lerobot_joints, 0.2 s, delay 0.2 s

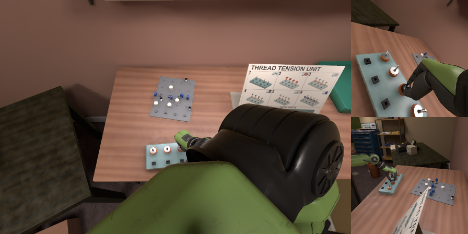R joints -41 13 124 -47 17, 259 -211 63, 0 0 -100, 100 -8 0, 4, tips 16 33 124, 16 59 126, 6 45 63, -11 43 56. Torso joints 849. Base. Head -40 62. Camera 99 -41 785, 36 -30 -88, -64 -77 0
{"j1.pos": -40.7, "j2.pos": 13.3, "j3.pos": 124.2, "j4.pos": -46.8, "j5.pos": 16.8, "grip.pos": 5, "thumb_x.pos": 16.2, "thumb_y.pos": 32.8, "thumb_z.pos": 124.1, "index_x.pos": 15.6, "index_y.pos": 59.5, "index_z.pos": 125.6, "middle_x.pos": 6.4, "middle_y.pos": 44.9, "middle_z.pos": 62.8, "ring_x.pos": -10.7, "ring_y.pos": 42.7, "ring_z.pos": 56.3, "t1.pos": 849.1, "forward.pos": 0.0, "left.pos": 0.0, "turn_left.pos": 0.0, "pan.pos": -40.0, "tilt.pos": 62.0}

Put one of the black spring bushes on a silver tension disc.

{"j1.pos": -40.5, "j2.pos": 13.0, "j3.pos": 123.8, "j4.pos": -46.5, "j5.pos": 16.4, "grip.pos": 0, "thumb_x.pos": 16.1, "thumb_y.pos": 43.8, "thumb_z.pos": 121.1, "index_x.pos": 17.5, "index_y.pos": 47.7, "index_z.pos": 121.7, "middle_x.pos": 6.3, "middle_y.pos": 45.0, "middle_z.pos": 62.9, "ring_x.pos": -10.7, "ring_y.pos": 42.7, "ring_z.pos": 56.3, "t1.pos": 849.1, "forward.pos": 0.0, "left.pos": 0.0, "turn_left.pos": 0.0, "pan.pos": -39.9, "tilt.pos": 62.0}
